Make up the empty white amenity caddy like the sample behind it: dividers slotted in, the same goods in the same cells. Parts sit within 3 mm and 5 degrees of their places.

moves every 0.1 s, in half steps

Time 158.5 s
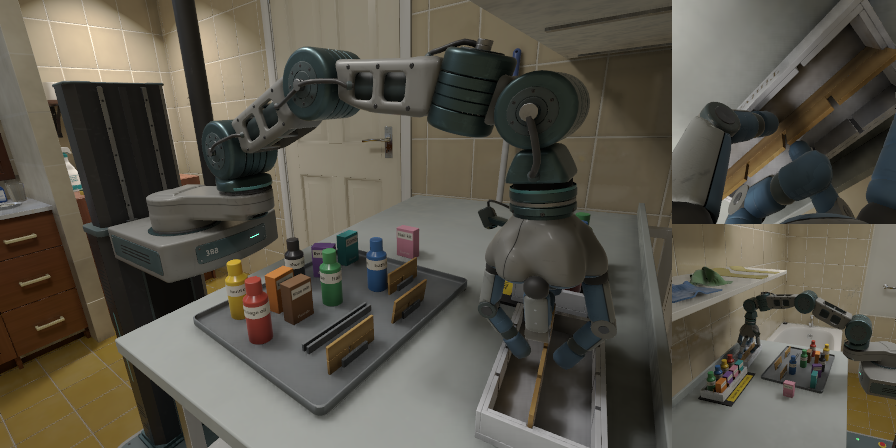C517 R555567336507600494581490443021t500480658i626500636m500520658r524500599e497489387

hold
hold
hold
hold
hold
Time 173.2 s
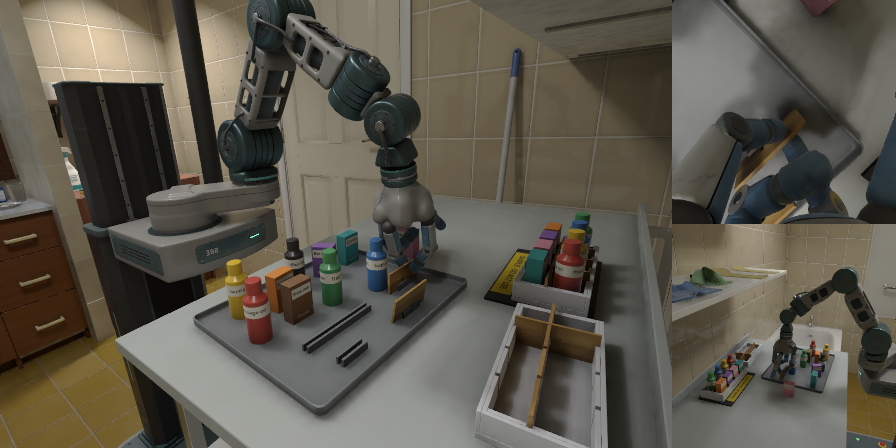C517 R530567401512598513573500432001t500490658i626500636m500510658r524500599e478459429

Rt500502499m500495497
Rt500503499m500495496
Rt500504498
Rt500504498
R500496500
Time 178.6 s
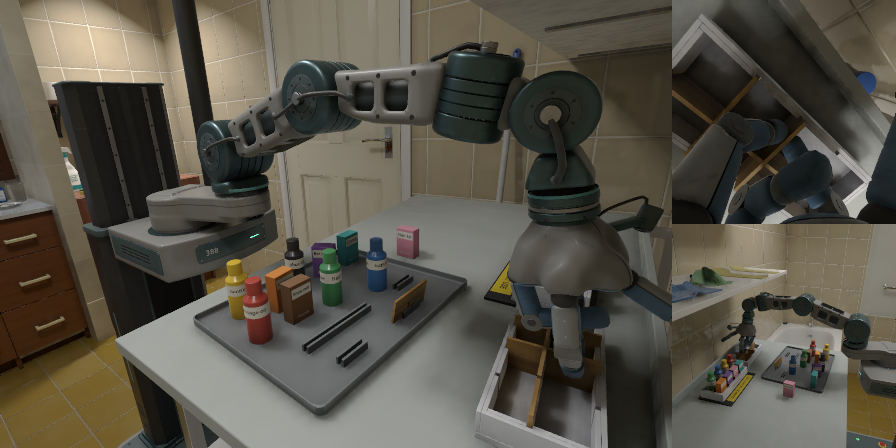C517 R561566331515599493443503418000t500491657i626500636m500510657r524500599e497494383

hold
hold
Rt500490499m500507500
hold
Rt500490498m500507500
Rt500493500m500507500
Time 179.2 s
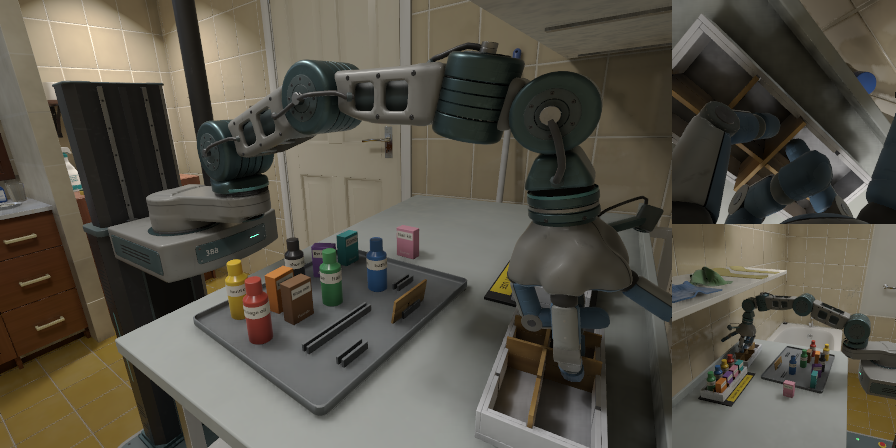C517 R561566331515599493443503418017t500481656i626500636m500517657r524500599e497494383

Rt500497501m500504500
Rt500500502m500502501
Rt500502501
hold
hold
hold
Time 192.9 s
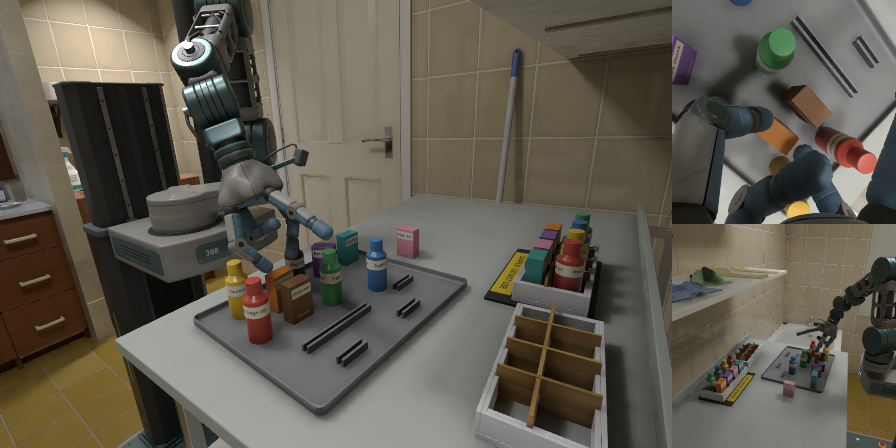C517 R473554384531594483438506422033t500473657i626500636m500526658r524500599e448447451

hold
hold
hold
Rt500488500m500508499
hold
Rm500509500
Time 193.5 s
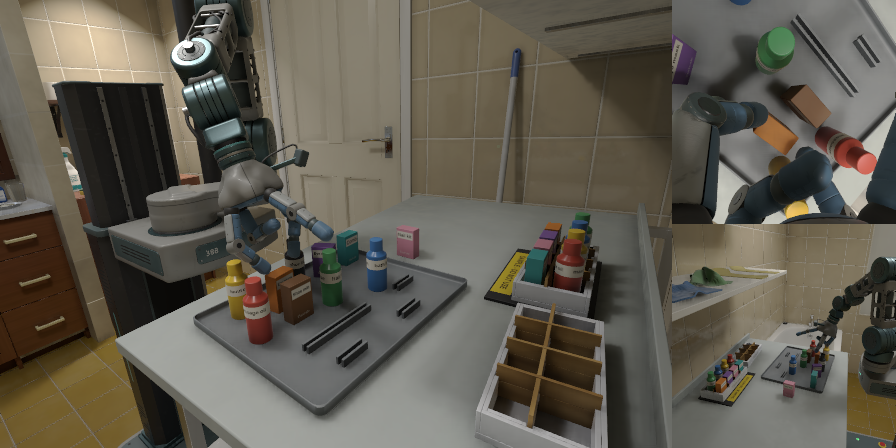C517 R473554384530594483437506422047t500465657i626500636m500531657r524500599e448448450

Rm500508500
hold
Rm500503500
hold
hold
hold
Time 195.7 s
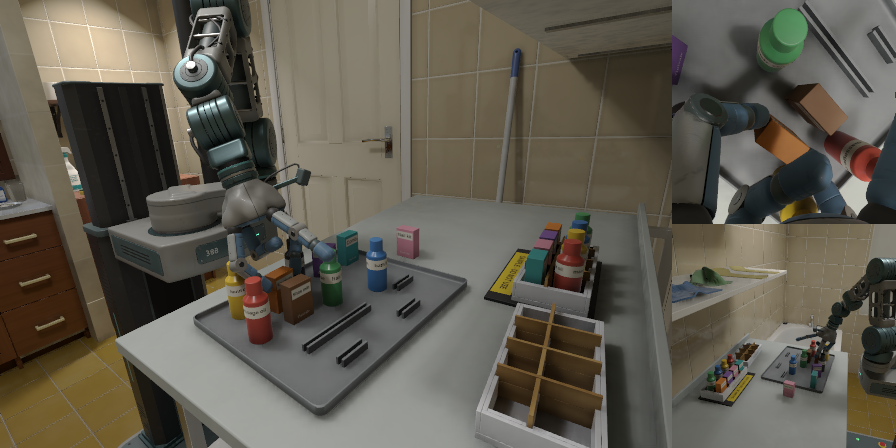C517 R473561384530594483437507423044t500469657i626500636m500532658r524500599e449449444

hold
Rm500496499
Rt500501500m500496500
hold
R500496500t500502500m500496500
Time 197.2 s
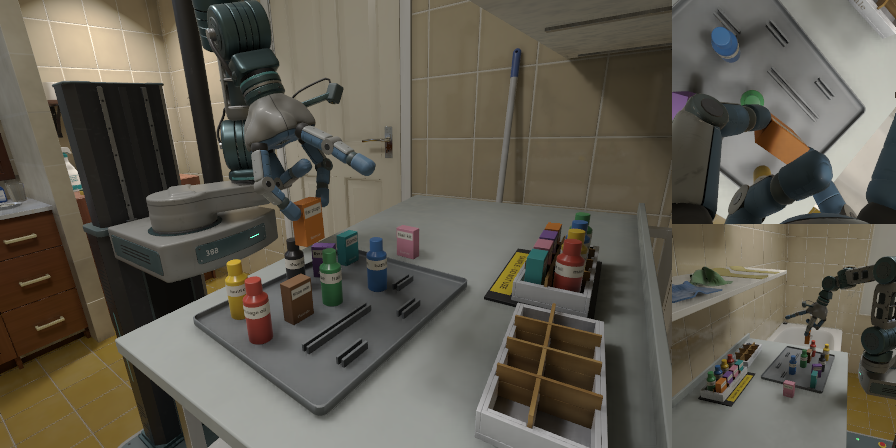C517 R490531379530594483437506423041t500471657i626500636m500530658r524500599e450447455

R600520468499498498500
R600524468
R601524465
R600524468
R599524466
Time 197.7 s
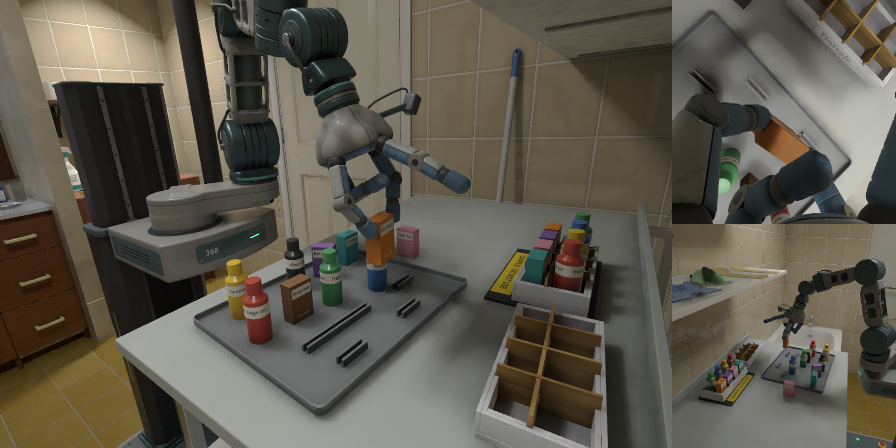C517 R516537370530594484437506422040t500471657i626500636m500530658r524500599e460450439

R599524466499498498500e555532444
R601524465e559538447
R600524468
R599524466
R598526465
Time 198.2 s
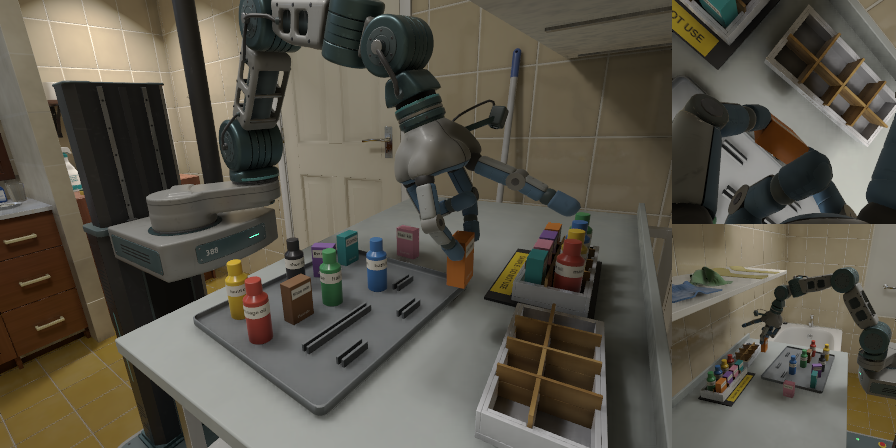C517 R543543361530594484438506422040t500471657i626500636m500530658r524500599e475459424

R599526466
R596526468
R577524473
R556522479
R528514487
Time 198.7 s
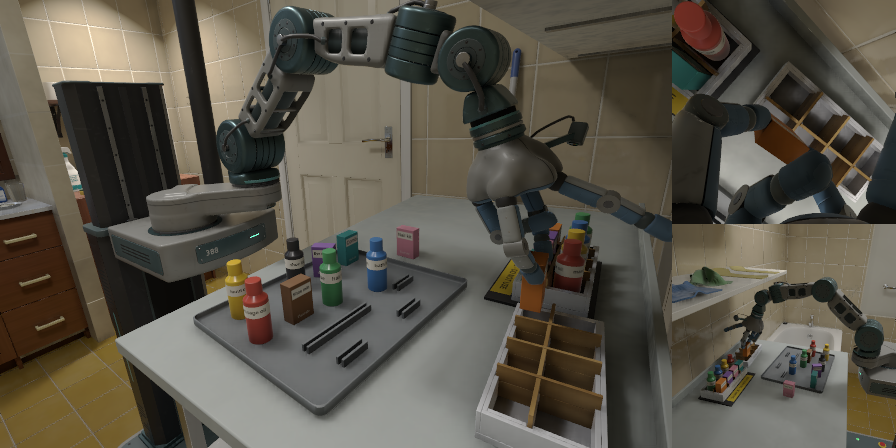C517 R563549354530594484438506422040t500471657i626500636m500530658r524500599e490471412

R508506495
hold
hold
hold
hold
R500510500498500501500
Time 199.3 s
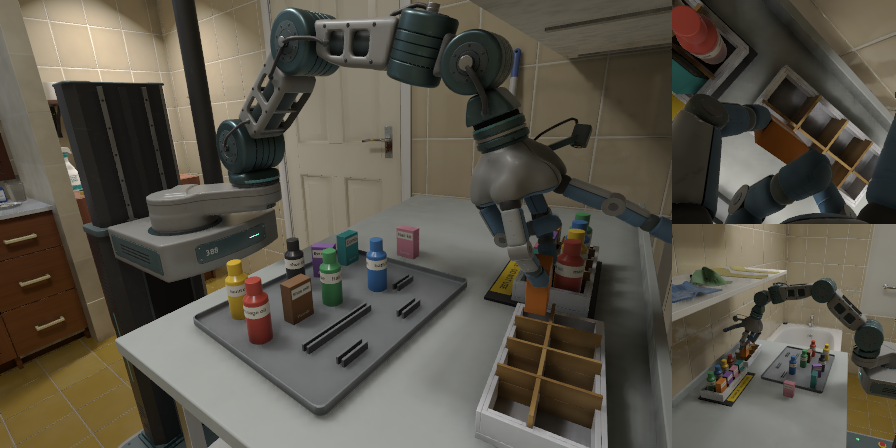C517 R563549354531594483438506422040t500471657i626500636m500530658r524500599e491472411

R503522501499500506500
R503538501
R502546499
R497544499
R498532501e502516503
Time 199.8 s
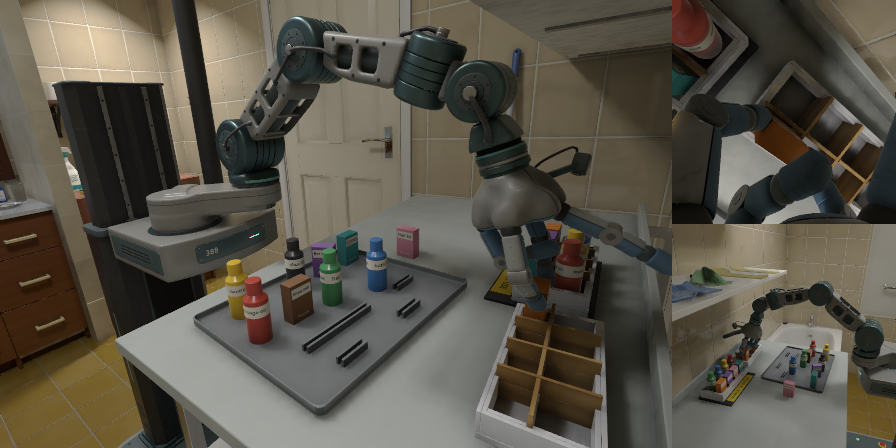C517 R563558354528594483438505422040t500471657i626500636m500530658r524500599e493475410

R498518501
hold
hold
hold
R500500500
R500498500
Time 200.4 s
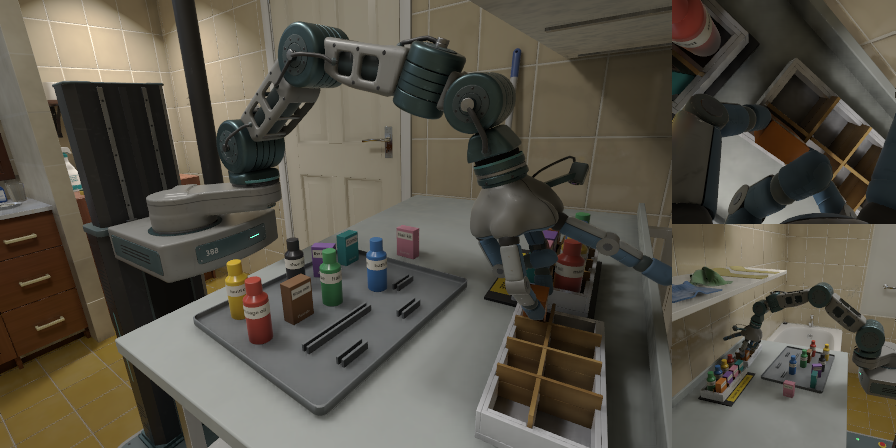C517 R563560354528594483438504422040t500471657i626500636m500530658r524500599e493477410

R500492500
R502490499
hold
hold
hold
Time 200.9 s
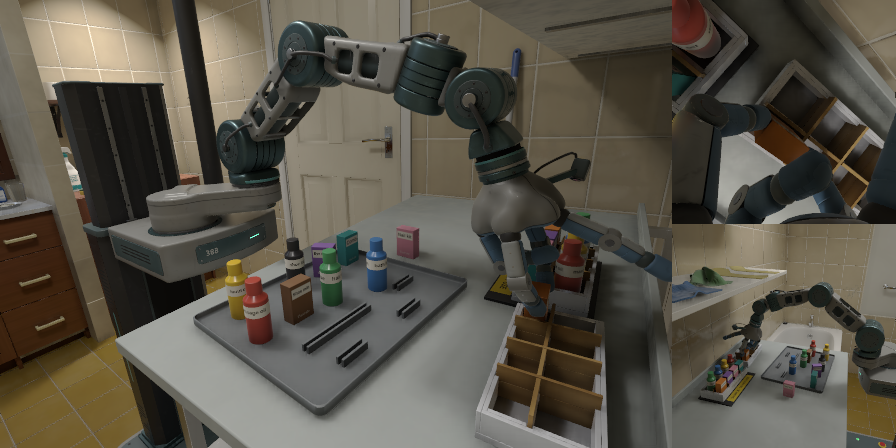C517 R564559354528594483438504422040t500471657i626500636m500530658r524500599e493476410

R498500501503500493500
R497504502504500488500
R497508499504500491500
R500510500502500496500
R501510502
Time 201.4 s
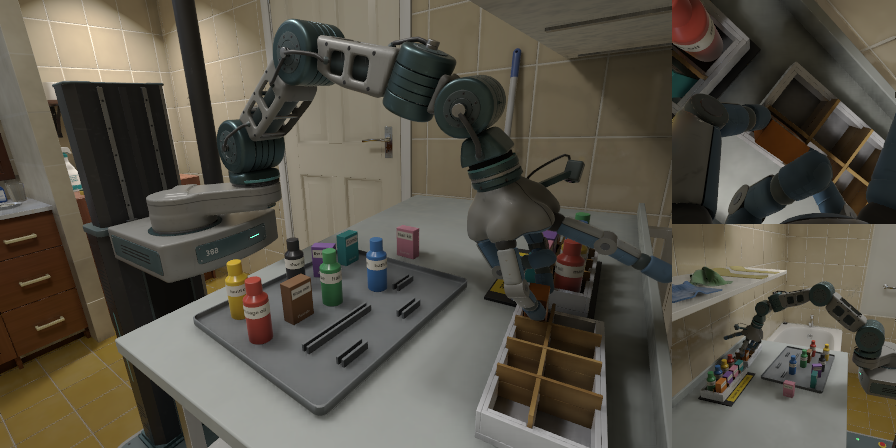C517 R564561354534593485438510422040t500470657i626500636m500530658r524500599e491476410

hold
R497506499t500499501m500498500
Rm500497500
Rt500499501
Rt500501501
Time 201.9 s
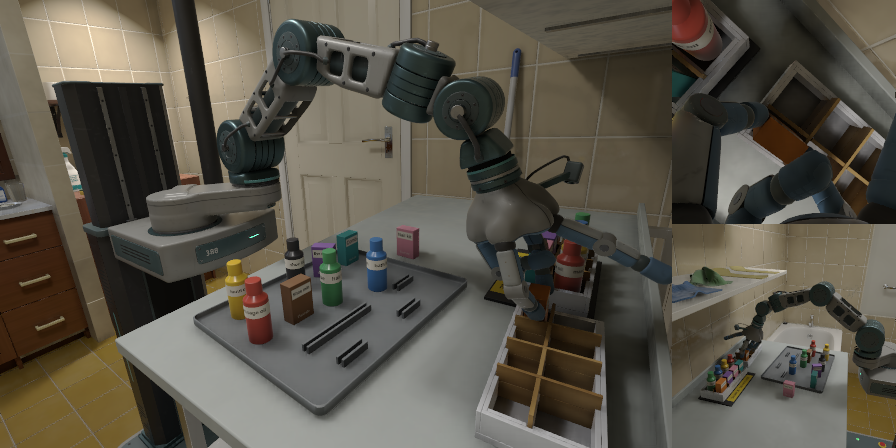C517 R563561354534593485438510422041t500467658i626500636m500528657r524500599e491476409

R501504502t500503500
R501498502t500505499
R501494502t500506497m500500501
R500494500
Rt500503498m500497499
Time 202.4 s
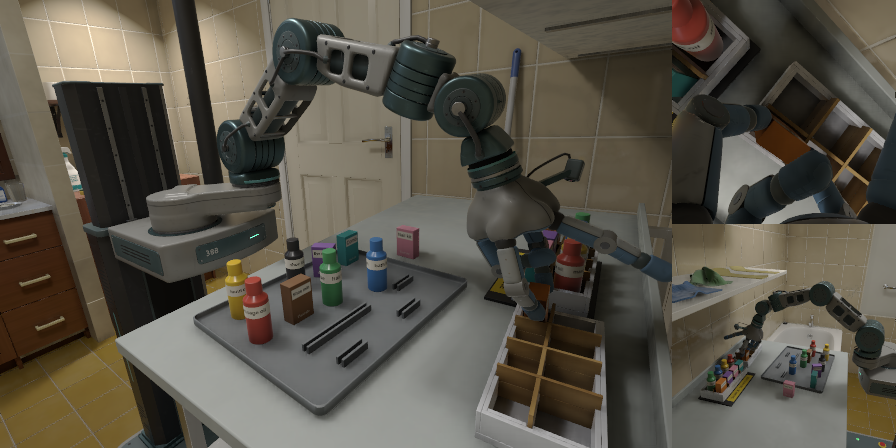C517 R563560354534593485438510422041t500471657i626500636m500531659r524500599e491476410

Rt500501498m500497498
Rt500500499
Rt500499500m500496499
R498500501502500499500t500498501m500494498
R498500501504500495500
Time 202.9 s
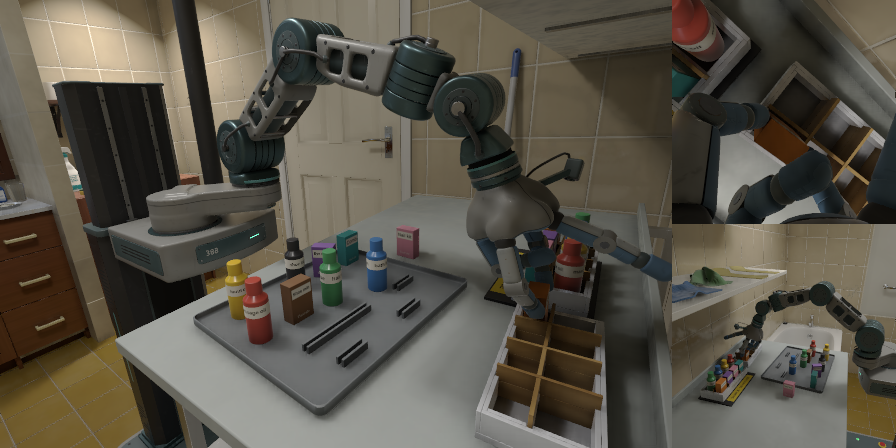C517 R563560354534593485438510422042t500469657i626500636m500529658r524500599e491475409

R498500501506500494500
R500500500504500495500
hold
R501502502
hold
hold
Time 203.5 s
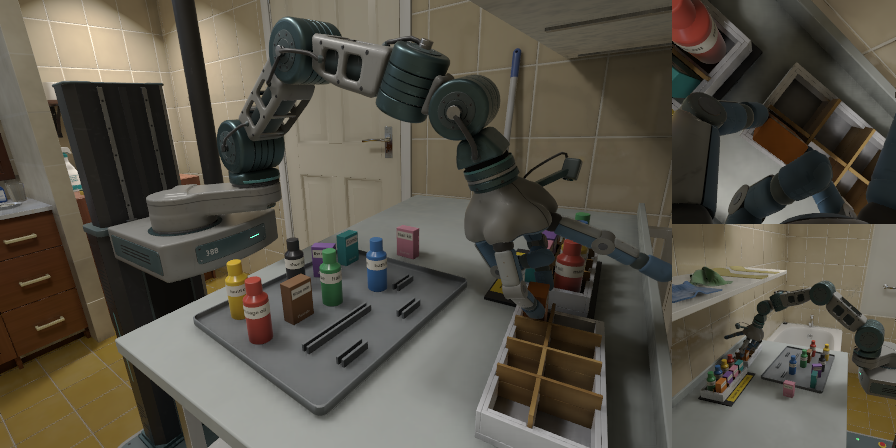C517 R563560354537592488438514422042t500467658i626500636m500528657r524500599e490475408

R500502500t500496500m500503500
Rt500495499
hold
Rt500495500m500503499
Rt500498501
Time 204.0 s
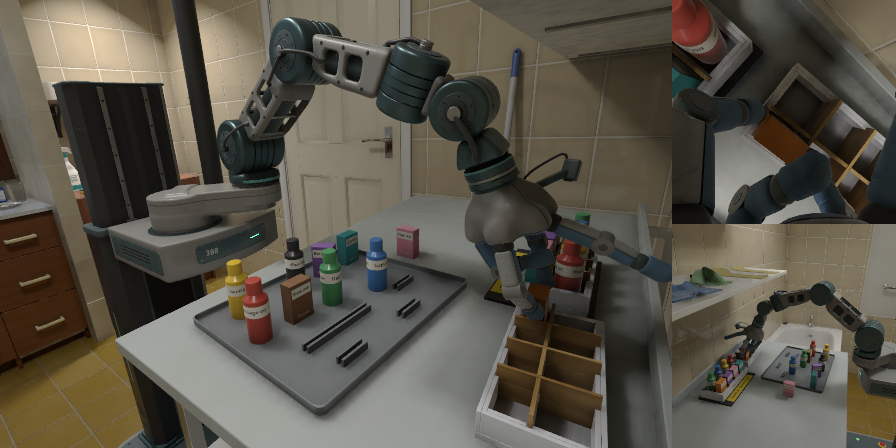C517 R563560355537592488439514422050t500462657i626500636m500531657r524500599e490475408

Rm500503500
Rm500504500
Rm500505501
Rm500505501
hold
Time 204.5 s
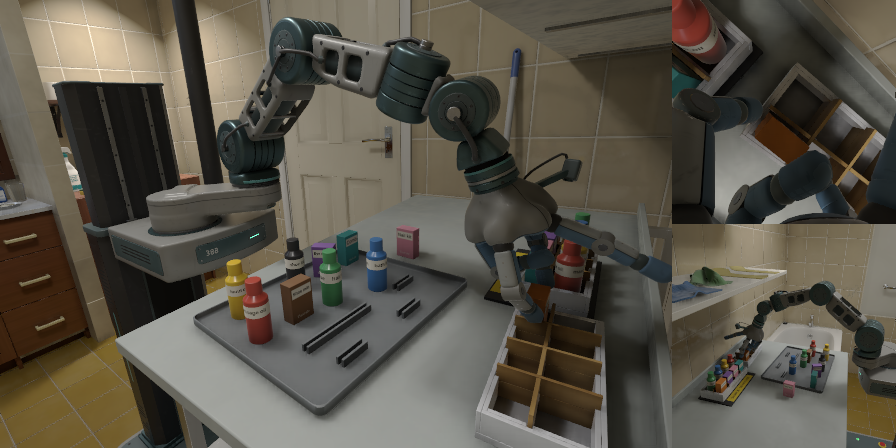C517 R563560354537592488438514422057t500461658i626500636m500537657r524500599e490475408

Rm500502500
hold
hold
hold
hold
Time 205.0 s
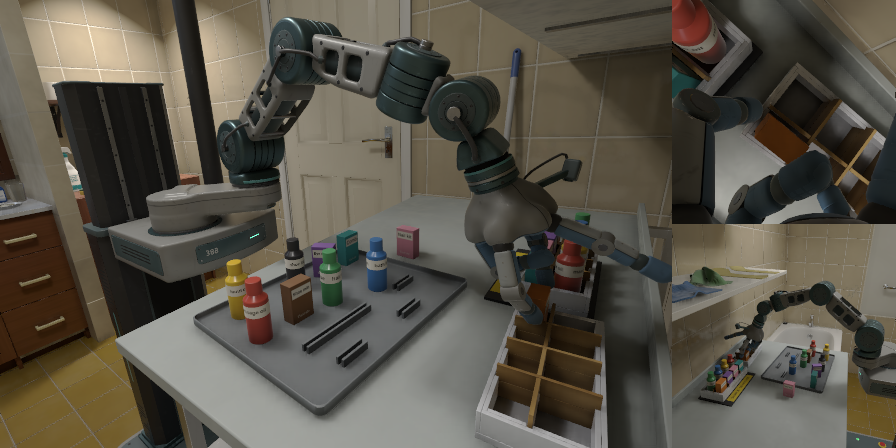C517 R563560354537592488438514422059t500461658i626500636m500539658r524500599e490475408

hold
R503500501496502505500
R503500501494506509500
R505498504494506509500
R503498501495504508500
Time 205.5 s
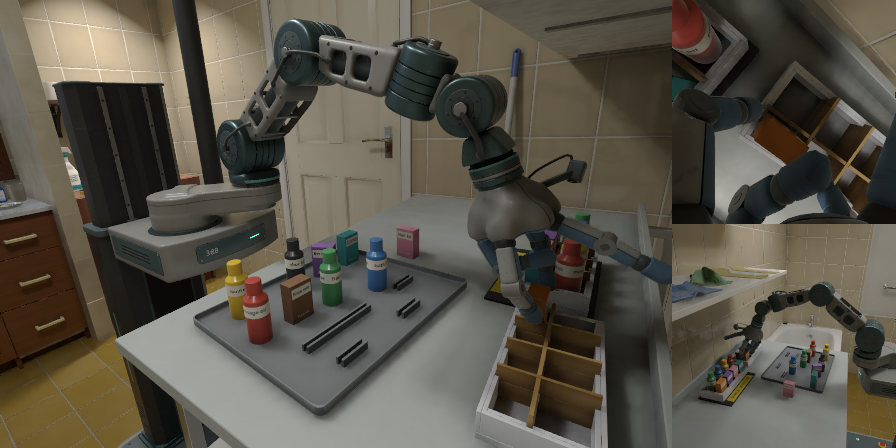C517 R564560355532593484436509424059t500461658i626500636m500539657r524500599e492476410

R500500500496502505500
hold
hold
hold
Rt500506500m500497501
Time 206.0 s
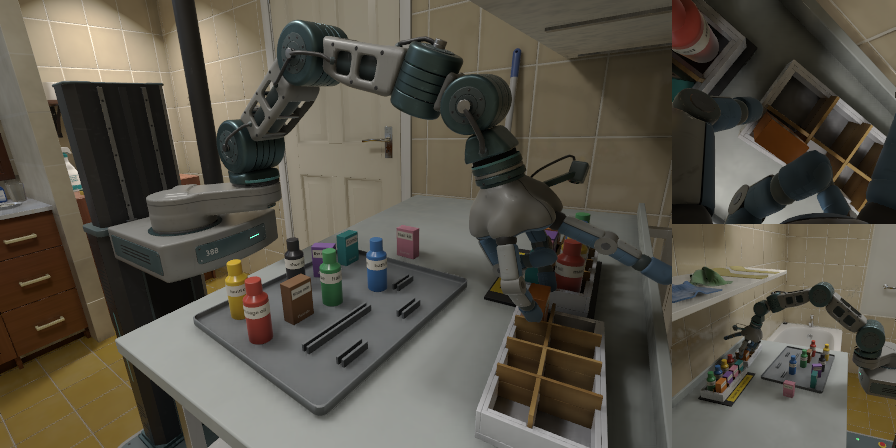C517 R564560354530594482435506424059t500461658i626500636m500539657r524500599e493476411

hold
Rt500506500
Rt500504500m500496500
Rm500496500
Rm500495500
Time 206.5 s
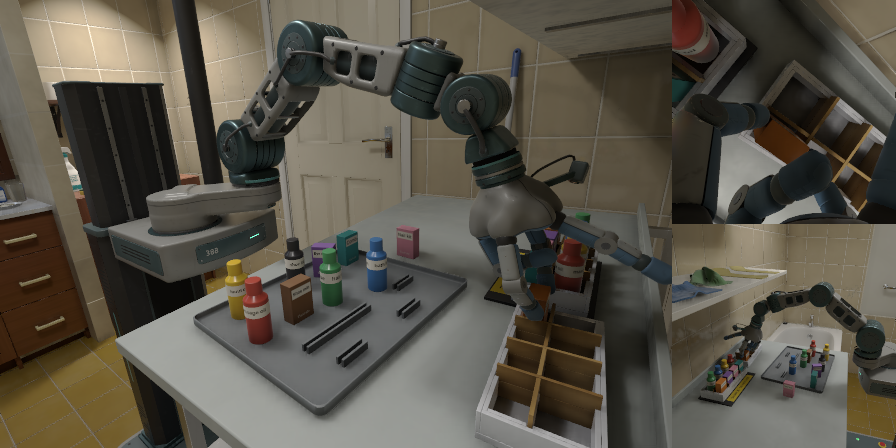C517 R564560355530594482435506424045t500469658i626500636m500533658r524500599e493476411

Rm500495500
Rm500496499
Rm500497499
Rt500501499m500496498
Rm500494498
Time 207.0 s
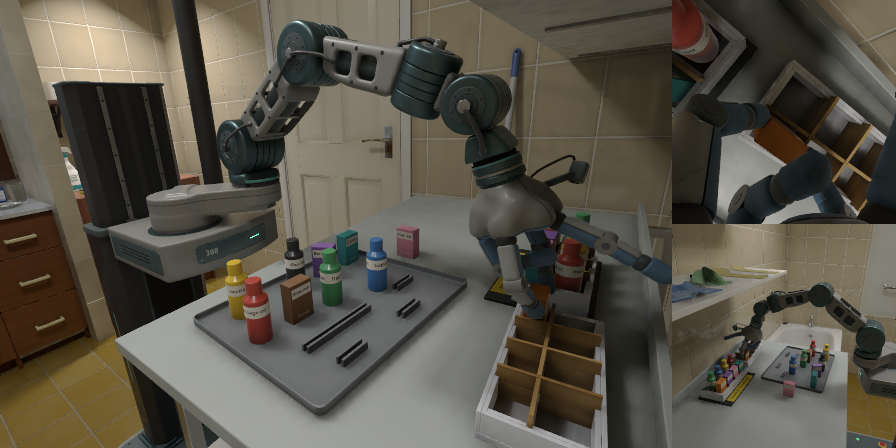C517 R564560354530594482435506424042t500469658i626500636m500530658r524500599e493476411

Rt500502499m500494498
R500498500t500503499
R500494500t500504499
R500490500
R500490500
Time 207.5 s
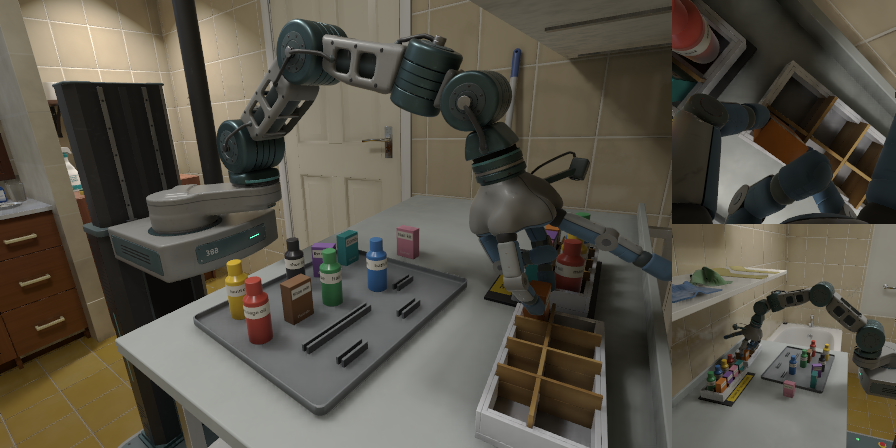C517 R564559354530594482435506424040t500469657i626500636m500529657r524500599e493476411

hold
hold
hold
R498500497504494502500
R497502495507490503500
R497506495
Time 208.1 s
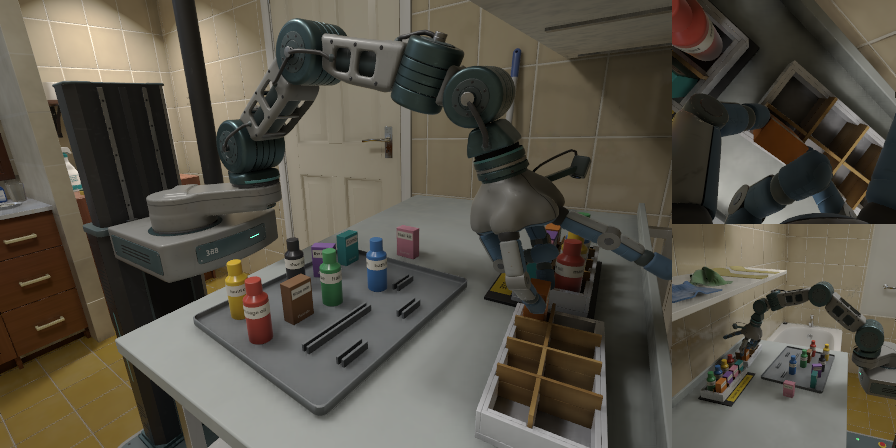C517 R564559354530594484437507423040t500469657i626500636m500529657r524500599e493476409

R499510498
R501508502
hold
R499502498
hold
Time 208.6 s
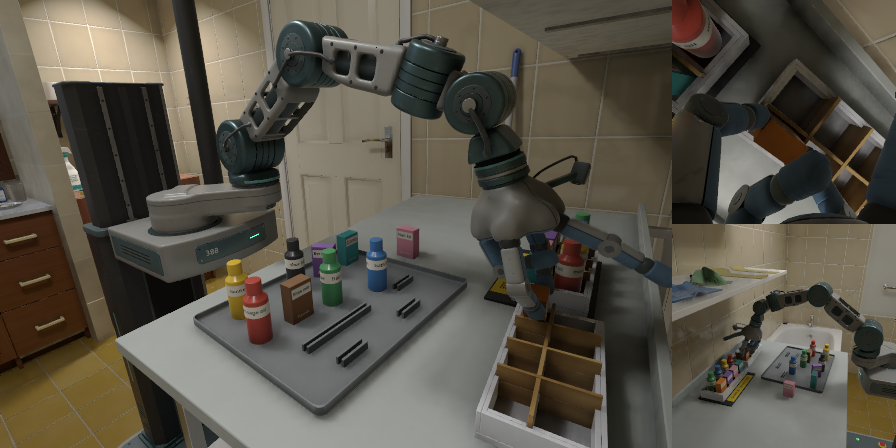C517 R563560354530594486438508422040t500469657i626500636m500529657r524500599e493477408

hold
hold
R500494500
R500490500
R500490500
hold
